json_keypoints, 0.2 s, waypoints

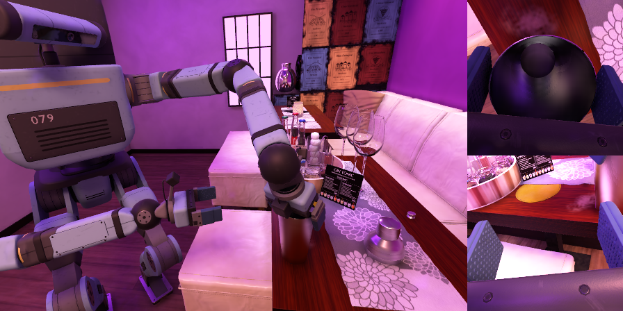R 567 247 863, 41 91 0, 91 -41 0, 94. L 751 361 878, -9 47 -88, 98 17 0, 94. Camera 1031 -8 1207, -76 54 -37, 60 80 -6
{"right": {"points": [518.1, 137.5, 863.1, 514.6, 270.3, 863.0, 618.8, 224.1, 862.6]}, "left": {"points": [761.6, 305.4, 984.0, 807.5, 371.4, 878.2, 695.3, 351.5, 878.5]}}

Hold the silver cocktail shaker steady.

{"right": {"points": [518.3, 137.4, 863.4, 514.8, 270.2, 863.4, 619.0, 224.0, 862.9]}, "left": {"points": [761.6, 305.9, 981.7, 807.6, 371.8, 875.9, 695.3, 351.8, 876.1]}}
